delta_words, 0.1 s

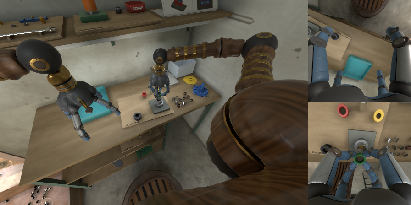R 34 583 565, 0 100 0, 94 0 -33, 34, tips 0 -27 177, 28 0 178, 1 27 178, -26 0 177. L -277 428 282, 4 100 4, 4 4 -100, 195, tips 0 110 179, 110 0 179, 0 -110 179, -110 0 179. Camera 755, 0 77 63, 100 0 0

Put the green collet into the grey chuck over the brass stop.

R right 6 up 1 away 6 tipaway 0 close 15t500513493i481500490m500481490r518500491 L right 0 tipaway 0
